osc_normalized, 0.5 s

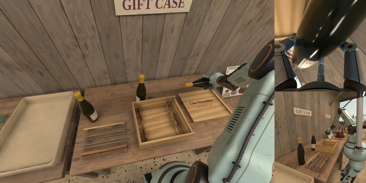R 539 -445 1020, 73 -27 -62, 65 0 76, 76, tips 0 -69 145, 31 17 146, -27 20 145. Base. Camera 47 194 1563, 65 -12 -75, -18 -98 0

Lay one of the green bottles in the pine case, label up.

[0.000, 0.000, 0.000, 0.000, 0.000, 0.000, 0.15, 0.000, 0.000, 0.000, 0.000, 0.000, 0.000, 0.000, 0.000, 0.000, 0.005, 0.432, 0.000]
